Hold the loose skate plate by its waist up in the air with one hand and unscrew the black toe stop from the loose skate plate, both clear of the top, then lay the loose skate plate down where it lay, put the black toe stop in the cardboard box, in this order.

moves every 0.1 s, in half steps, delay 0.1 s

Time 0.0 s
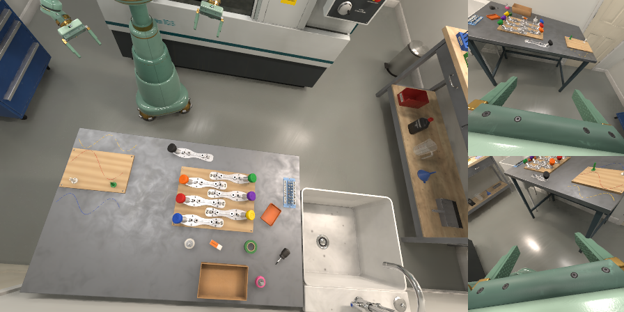C569 R347745471562559448434503425110e298690566 L492720496480553418402495521110e520655603

hold
B501501500
B503502498
B506504496
B510506495
B513509494
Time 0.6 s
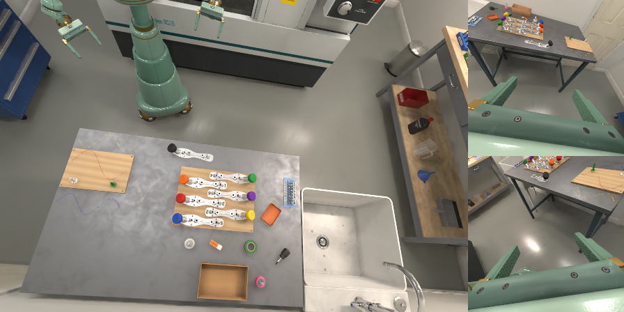C569 R348745470561559448433503425110e299690566 L493720494479553418403495522110e522655601

B516511492
B518512491
B521514489
B524516488
B527518487
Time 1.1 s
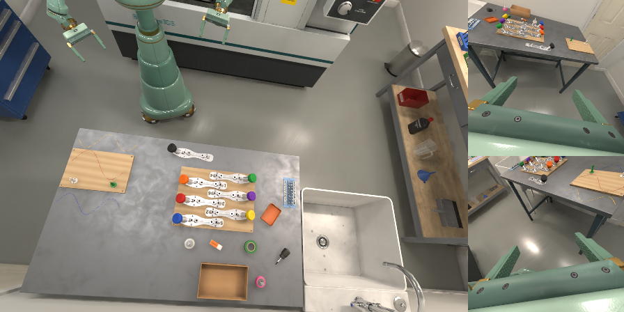C569 R355745464559559446431503428110e308690562 L501720483476553419403495525110e532655590

B529519485
B531520484
B533522484
B534523483
B536524482
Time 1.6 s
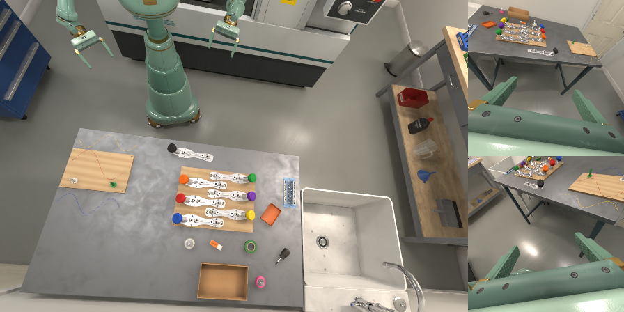C569 R365745453556559442427503432110e324690554 L512720464471553420405495531110e549655569

B537524481
B538525481
B539526480
B539525480
B539525481
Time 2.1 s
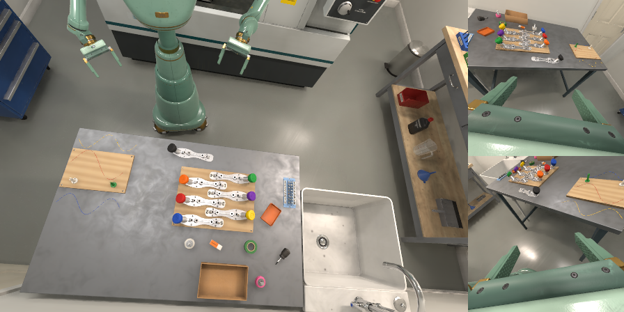C569 R377745440551559438422503438110e343690544 L524720439465553423408495538110e569655542

B538525481
B538525480
B538525481
B536524482
B535523482
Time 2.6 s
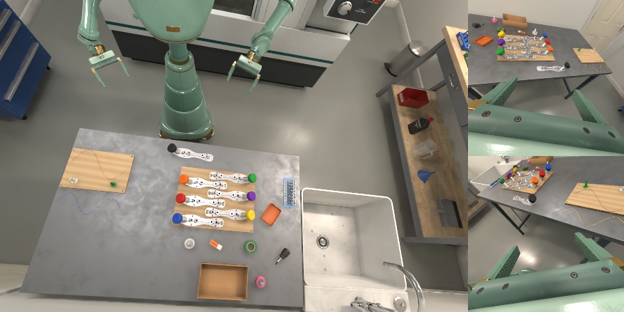C569 R388745425547559434417503444110e362690532 L535720414460553426411495545110e587655513

B534522483
B531521484
B529520485
B528518486
B525516488
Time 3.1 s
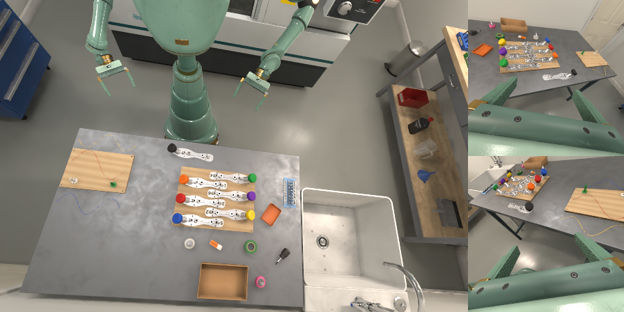C569 R396745413542559432414503449110e377690520 L542720392455553428414495550110e600655487

B522515489
B520514490
B517511491
B514509493
B511508495
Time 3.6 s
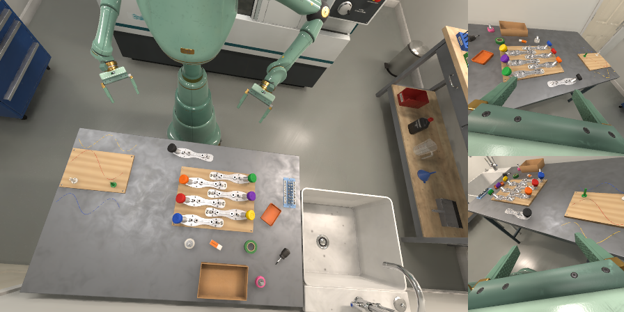C569 R401745404540559430412503453110e387690512 L546720378452553430416495554110e608655469

B508505496
B504503497
hold
hold
hold
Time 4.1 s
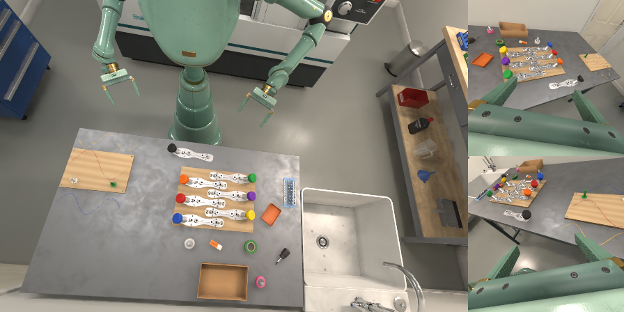C569 R402745402539559430411503454110e390690510 L547720374452553431416495555110e611655464

hold
hold
hold
hold
hold
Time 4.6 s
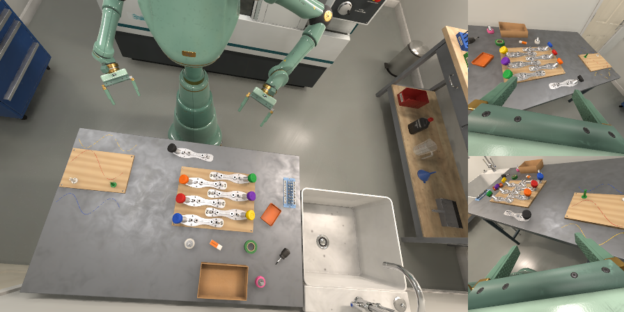C569 R402745402539559430411503454110e390690510 L546720374452553431416495555110e611655464

R499498494498500500500
R499496484496502503500
R499492470493502505500e498508486
R497486458488504510500e492510479
R494480444484504513500e495514472
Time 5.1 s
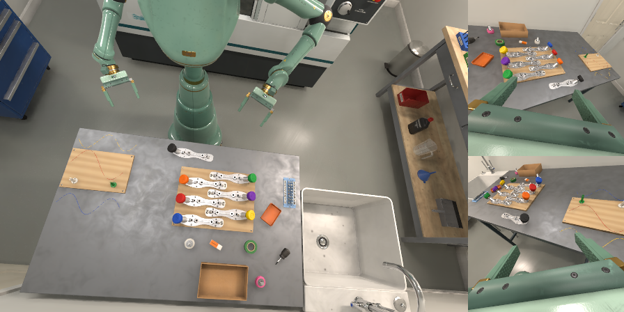C569 R402743397536557427411498455110e390691508 L547720374452553431416495555110e611655464

R496470430478506514500e498518464
R498458417472506515500e497520458
R501444409467506518500e495522450
R503428402461506521500e494522444
R509408397455504520500e493520436
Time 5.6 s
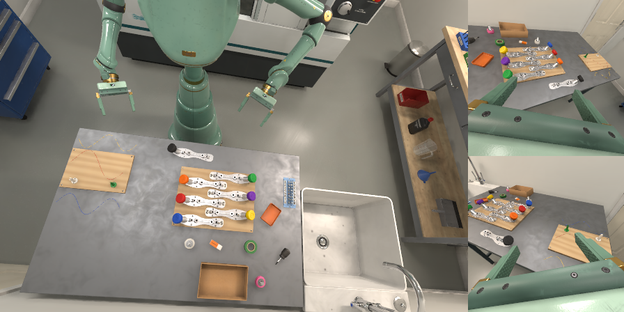C569 R401732375524541412411473463110e388697497 L546720374452553431416495555110e611655464

R519386395447502521500e492518428
R530364402441500522500e493514422
R544344413433496522500e492510418
R559328429427492523500e489504413
R575316451423486523500e488498407
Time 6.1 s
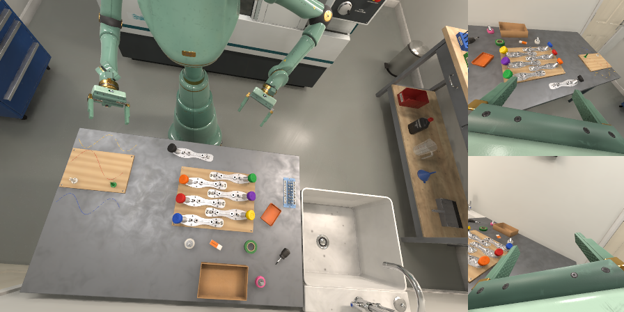C569 R410696349521492403420441487110e386701476 L546720374452553431416495555110e611655464

R594312480419478526500e488490405
R611318509418472528500e485482403
R622332540416464531500e485474401
R632354569417458535500e487466401
R635386590418452540500e487456401
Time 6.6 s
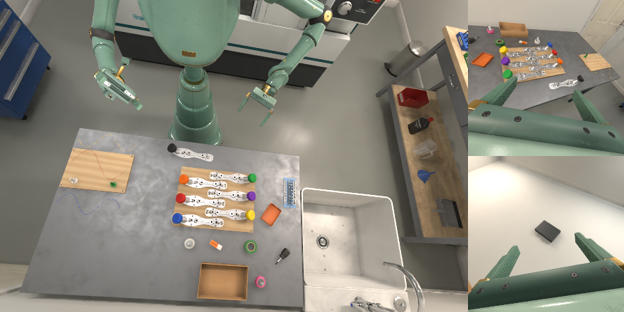C569 R439647350552438441438425523110e384698450 L546720374452553431416495555110e611656464

R630422606421448548500e487448403
R619460612426448555500e490440406
R601498606434448562500e489432413
R579534592439452569500e490426417
R553560572444458575500e491422424
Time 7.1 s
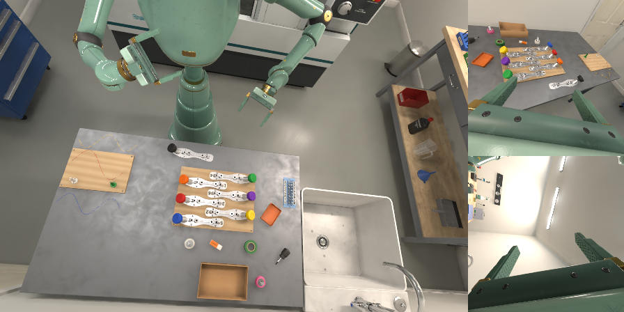C569 R471635377591461516458425551110e381684425 L546720374452553431416495555110e611655464

R527574548453466579500e492418432
R500580524459474582500e492416442
R478578502464482583500e494414450
R460566480467492581500e495414456
R446552467470502576500e496418464
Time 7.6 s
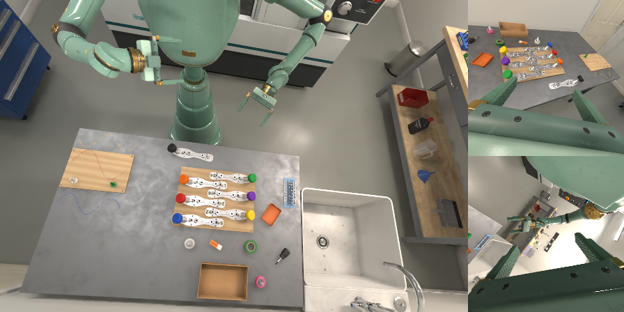C569 R474655385581542540498433574110e379663408 L546720374452553431416495555110e610655464

R436536458474508571500e497424472
R431520453477514565500e498426478
R431508453480518558500e497432484
R434496457481520552500e500438488
R438488460483522543500e499444492
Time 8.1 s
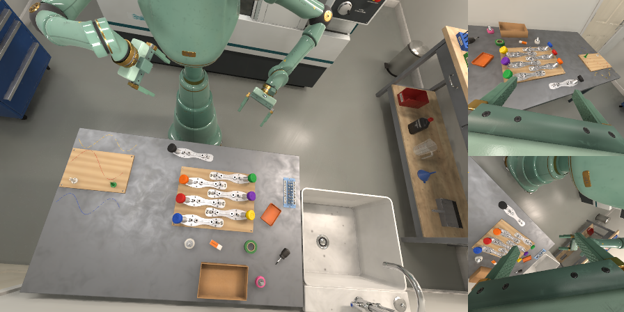C569 R455662373542589518542463583110e378643401 L546720374452553431416495555110e611655464

R446484467486522537500e497454496
R455482473487520531500e498460498
R464482478488516522500e502468498
R471484485491512518500
R480488491494510511500
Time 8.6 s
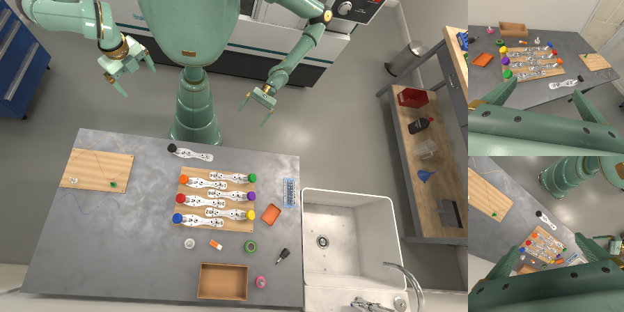C569 R442658365516599501565489575110e377631401 L546720374452553431416495555110e610655464

R489494496497506507500
hold
hold
hold
L498498500
L493492495496502503500
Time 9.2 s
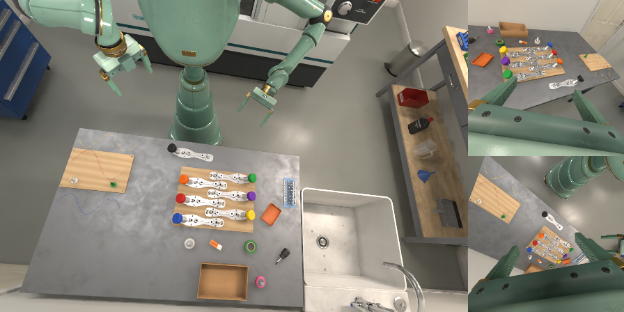C569 R440656364512599498568493573110e377628401 L546720374452553431416495555110e610655464

L485482486491502508500
L478474477488504510500
L467464471482508515500
L454454469479512520500
L442446469477518522500e486532478
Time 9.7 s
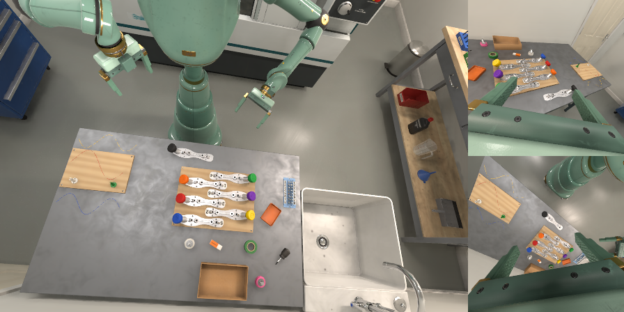C569 R440656364512599498568493573110e377628401 L540713369443540428420493559110e609659463

L430440473475524522500
L420438481475532522500
L411436491477538522500e473540458
L405440502481544518500e468542453
L399450513483550509500e464536441
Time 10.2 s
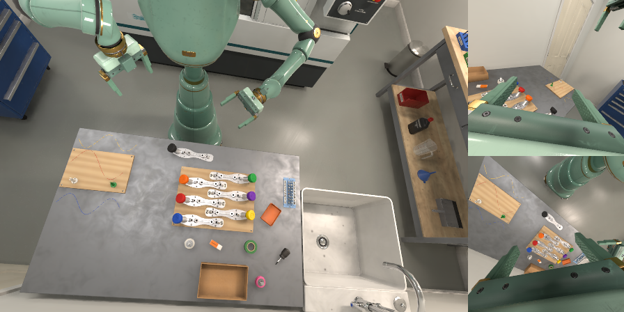C569 R440657364512599498568493573110e377628401 L518697364419511443442494581110e603669454

L398462522488556500500e462526429
L403476527492556491500e458518422
R500500500 L413492527495554481500e456510418
L425504523499552470500e453500415
L440514516501546459500e453488415
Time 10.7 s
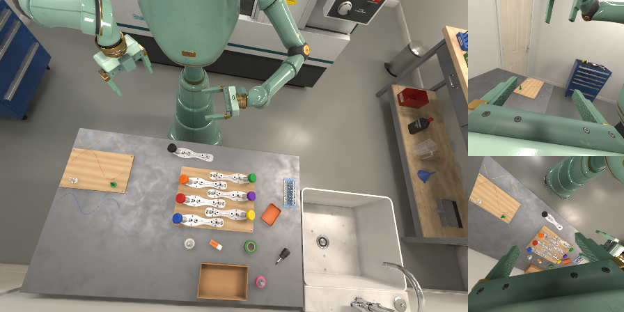C569 R440657364512599498568493573110e377628401 L492690370402515490490504599110e592676435

L456522505500536451500e456478418
L473524495499526447500e456472422
L485520482499518445500e457466428
L495514472497510446500e459462436
L504510467495502448500e462460444
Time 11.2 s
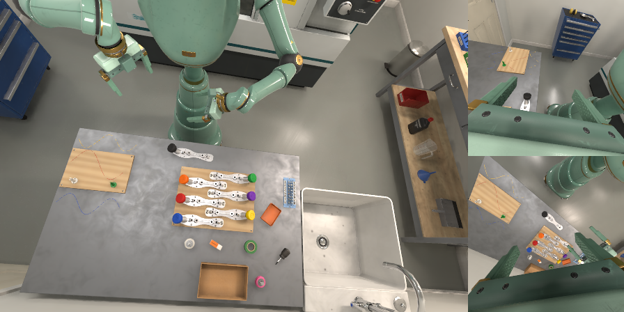C569 R440657364512599498568493573110e377628401 L483696368420558515519500598110e579670413

L508504466494496454500e468462455
L511496468493494461500e471464462
L509494472493492469500e477470472
L508494478494494477500e484478480
L506494487496496487500
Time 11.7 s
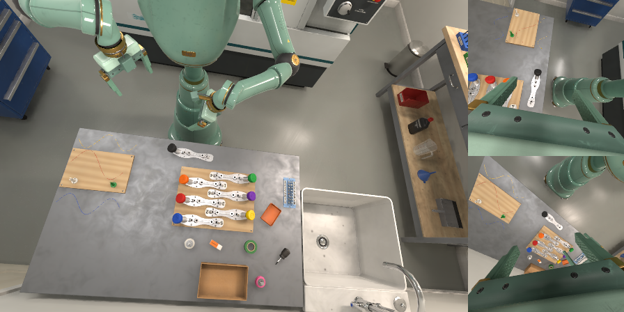C569 R440657364512599498568493573110e377628401 L485696360447584508514499599110e571660401

L503496493
L500498500500500498500
L500500502
hold
hold
R500502500
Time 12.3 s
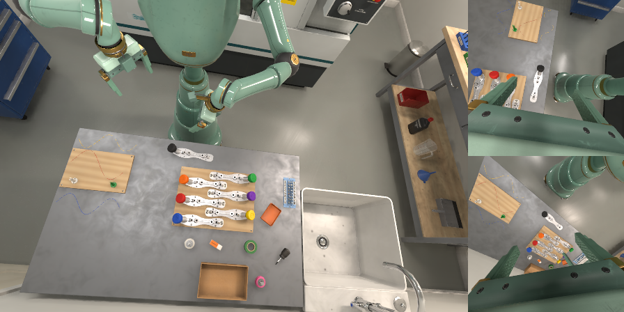C569 R440657364512599498568493573110e377628401 L485695358451587507513500599110e569658399

R500508500e500508500 L500508502e502504500
R500516502e498516500 L500518502e504510497
R500526502e498524500 L500526500e506516497
R500532500e498530500 L500532500e506524497
R500540500e498536500 L500538500e504532497
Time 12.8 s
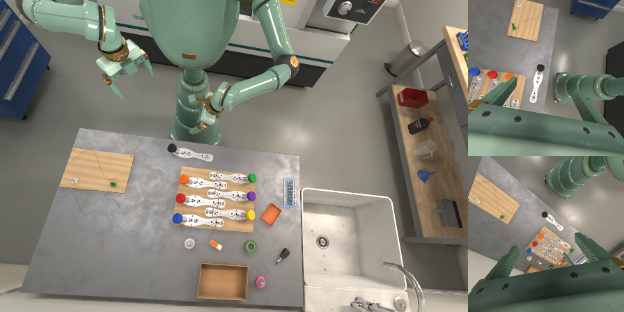C569 R440663364512599498568493573110e377633400 L485701358450587506513500599110e570662399

R500546502e496542501 L500548502e504536499
R500546502e496542501 L500548500e504536499
R500544502e498542498 L500544500e504536497
R500544500e498542498 L500542500e504538497
R500542500e498542498 L500540500e504540497
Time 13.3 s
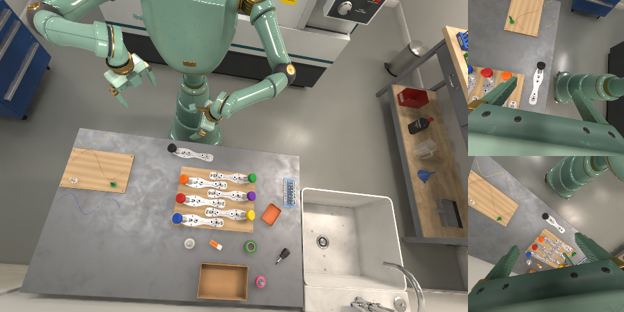C569 R440674364512599498568493573110e376643400 L485713358451587507513500599110e570670398

R500540500e498542498 L500540502e504540497
R500540502e498542498 L500542502e504540497
R500542502e498542498 L500542502e504540497
R500544500e497542496 L500542502e504540497
R500544500e497542496 L500542500e504540497
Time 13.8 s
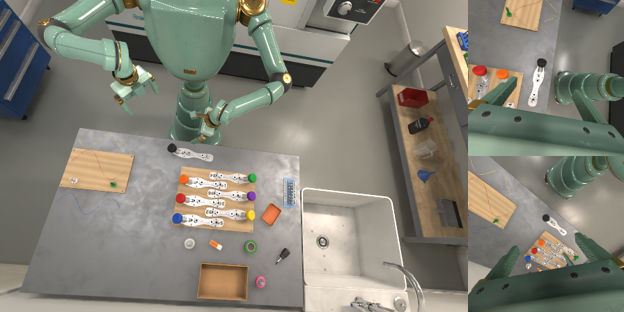C569 R440687363512599498568493573110e375655400 L485725358451587507513500599110e571681397

R500540502e497542496 L500540500e503538495
R500540502e497542496 L500540500e503540495
R500542500e497542496 L500542502e503542495
R498542500e497544496 L500544502e503542495
R498542502502500500500e497544494 L500544500e503540495
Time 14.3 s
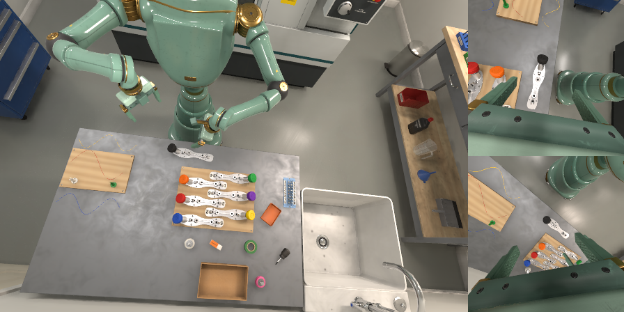C569 R440699363512599498568493573110e375666399 L485737358450587506513500599110e572693396

R500542502e497542494 L500542500e503540495
R500540500e497540494 L500540502e503540495
R500540500e497540494 L500538502e503538495
R500534502e497538494 L498534500e503536493
R500536502e497538494 L498536500e503538493
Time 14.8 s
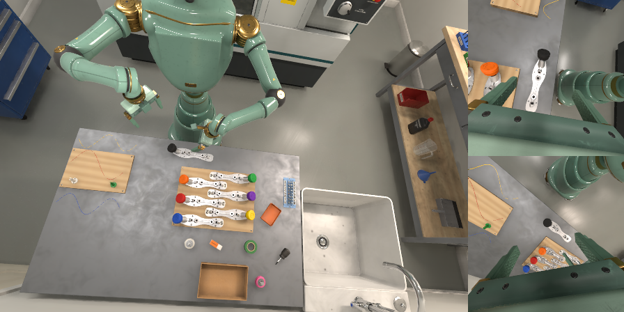C569 R440710363512599499568492573110e374678397 L486749358451587506513500599110e573704395

R500538500e497540494 L500538502e505538493
R500540500e497542492 L500540502e505540493
R500540502e497542492 L500540502e505540493
R500538502e497540492 L500538500e505538493
R500532502e497536492 L500532500e505536493
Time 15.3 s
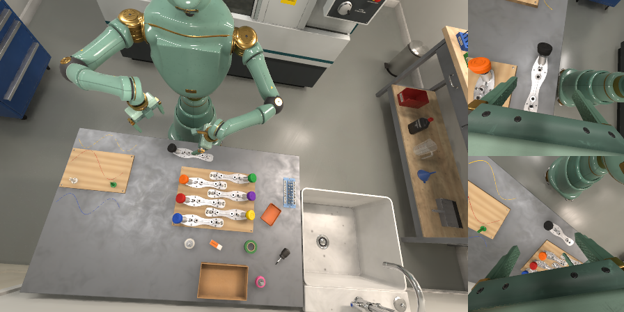C569 R440721363512599499568492573110e373690396 L485760358450587506513500599110e574715393

R500524502e499530492 L500524502e507530491
R500516502e497520494 L500516502e505518493
hold
R500500502498500500500
hold
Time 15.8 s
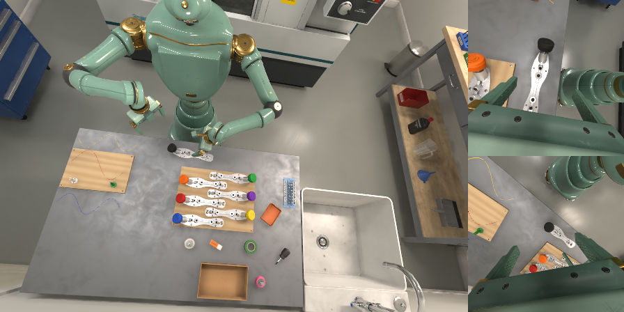C569 R440726363512599499568493573110e373696394 L485765358450587506513500599110e575721391

hold
hold
L500502500500498498492
L500510498499500492500
L499520496498502486484
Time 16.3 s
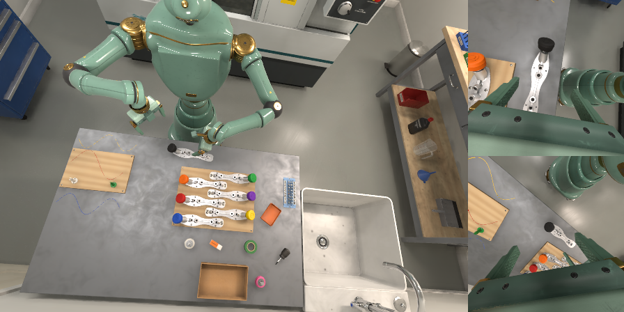C569 R440726364512599498568493573110e373696394 L485765358452587506512500599102e575721391

L499532492498500478500
L500540488497500470484
L500542488495502468500
L500540488495502468487
L500538488495500468500
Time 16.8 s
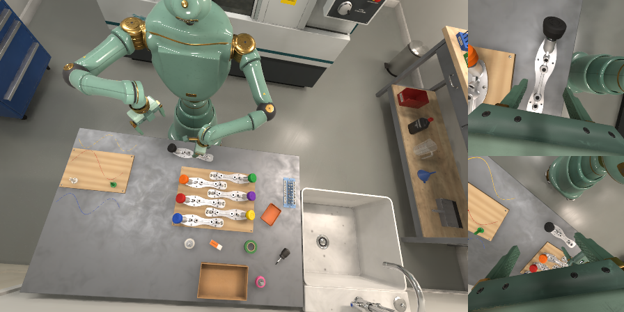C569 R440726364512599498568493573110e373696394 L485775355474597504514500599059e566718386

L500536490495500470491
L501536492496502476500
L503534495497502482497
L504532499498500486500
L502526500498500490500
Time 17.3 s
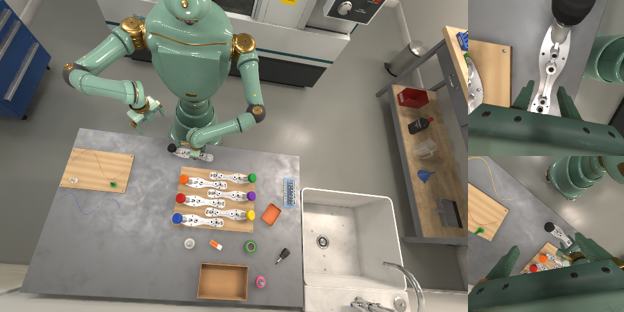C569 R440726364512599498568493573110e373696394 L485786352497600500514500599046e553717381

L500514500
hold
hold
L503504504500500500497
L503508504500500500494
L500510502
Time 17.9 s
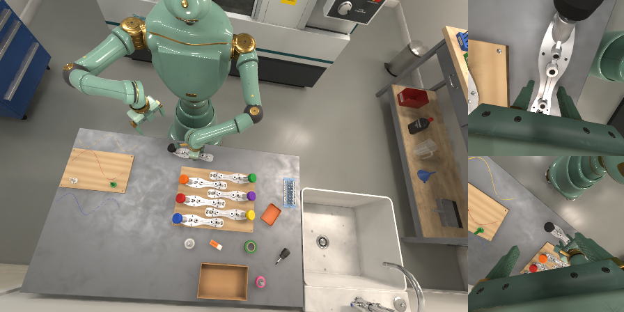C569 R440726364512599498568493573110e373696394 L486789352500600500514500599043e551718381

L500508500
hold
hold
L500502502500500500460
hold
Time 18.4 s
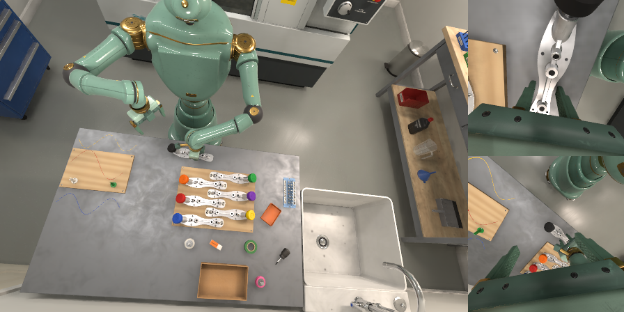C569 R440726364512599498568493573110e373696394 L486790353500600500514500599040e551719381

hold
hold
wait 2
R510502498500500500460 L500484502
R523506494500500500460 L500466502501500504500
R535508490500500500460 L500454498500500514500
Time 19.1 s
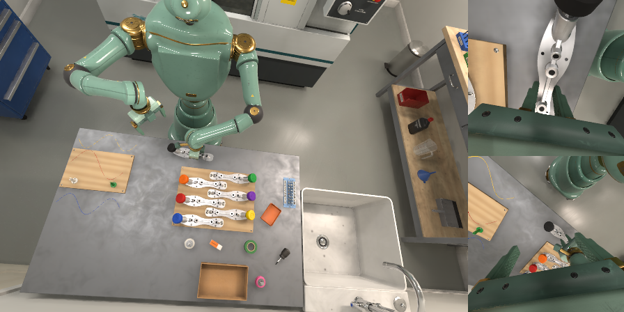C569 R442727363512599498568493573096e373696394 L486788353500600500514500599028e551718381

R540510487500500500483 L498452500504500522500
R544512486 L498452500505500528500
R546514486 L498454500505500532500
R544512486 L498456502505500532500
R541510489 L498456500503500532500
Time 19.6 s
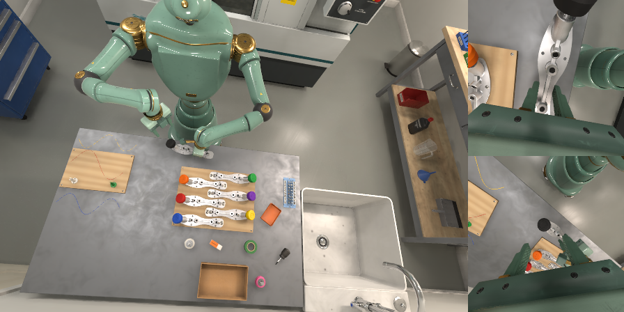C569 R453730359512599499568493573064e383698388 L485776353477597504514500599028e561716383

R533508490 L500456500503500530500
R527506491 L500460500504500526500
R519504495 L498468500503500520500
R514504498 L498478500502500514500
R508502499 L498488502501500508500
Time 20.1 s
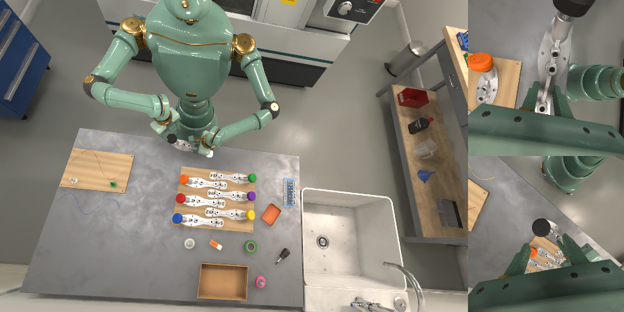C569 R461732356512599499568493573064e391698385 L485766352456589507515500599027e571718388

hold
hold
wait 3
R499498504 L500496502500500502500
hold
R500498502
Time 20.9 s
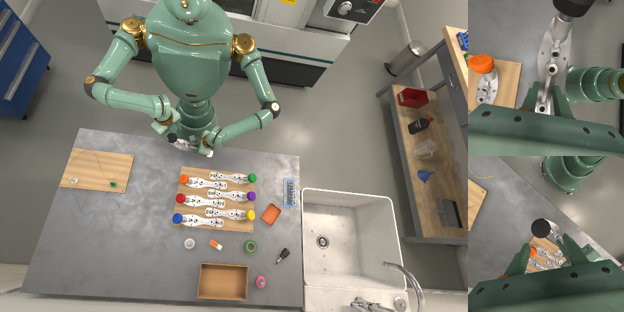C569 R462732356512599499568493573064e392699385 L485765353454588507515500599027e572718388

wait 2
R500498502494456499500 L498498502499500504500
R500498502487412498500 L498496502499500508500
R500498502486398498500 L500494502501500508500
R500500502486398500500 L500496500501500506500
R500500500486398500500 L500496500501500506500
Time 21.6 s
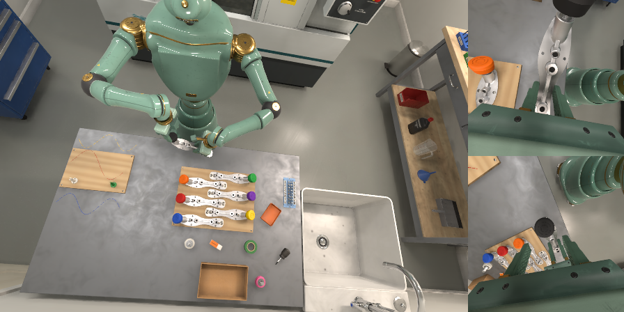C569 R462732356514599498521499598064e390696385 L485765353451587507515500599027e573720389

R500498500486398498500 L500494502501500508500
R500498502486398498500 L500494502501500508500
R500498502484398499500 L500496502501500508500
R500498500484398499500 L500496500501500506500
R500500502484406499500 L500496500501500506500
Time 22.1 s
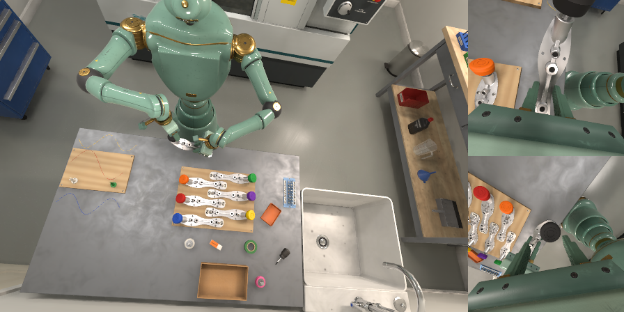C569 R462732356516599498430512570064e389691386 L485764353446583508515500599027e574721391

R498504502488436500500 L500496502501500508500
R498510502494468501500 L500494502
R498514502498480500500 L500496502501500504500
R499518504498482500497
R499524504498486500500
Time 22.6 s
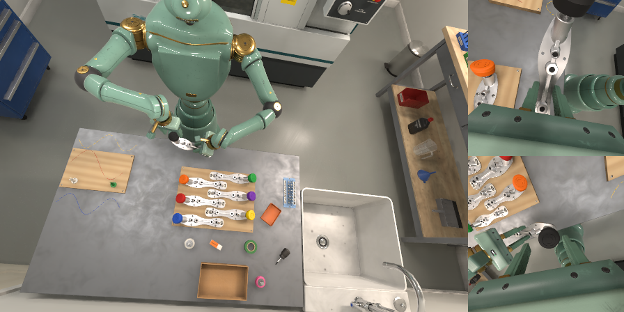C569 R462734356516599498404516522064e388689387 L485764353442581509515500599027e575722392

R502530502498492500500
R504530501498496500500
R504524501
R502514502
hold
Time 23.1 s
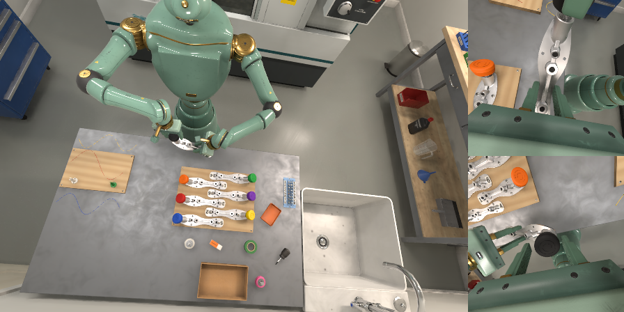C569 R462742357516599498402516515061e388693386 L485764353442581509515500599027e575722392

hold
hold
R498500502500500498492
R496502503500500500473
R496502503500500500500
hold
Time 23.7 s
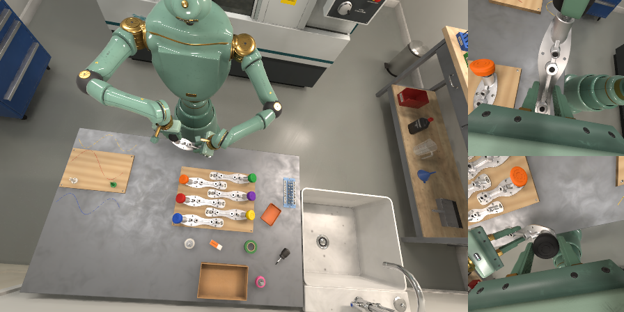C569 R462743357517599498403517515047e387694387 L485764353442581509515500599027e575723392

R500500502
hold
hold
L498496500498500500510
L498496500498500500509
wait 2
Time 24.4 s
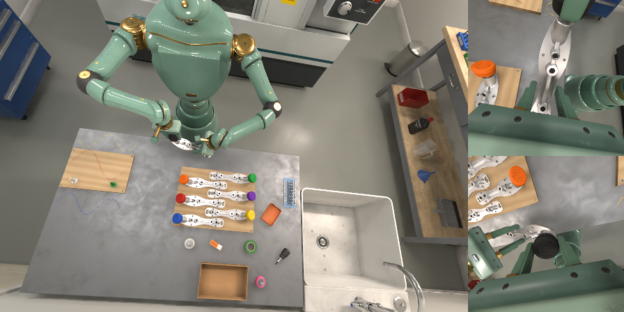C569 R462743357516599498402516515047e387694387 L485764353442581508515501599037e575722392

R504492499500500502500
R508484499502500510500 L500500502
R512478500500500514500
R516474499501500516500
R514474500502500514500
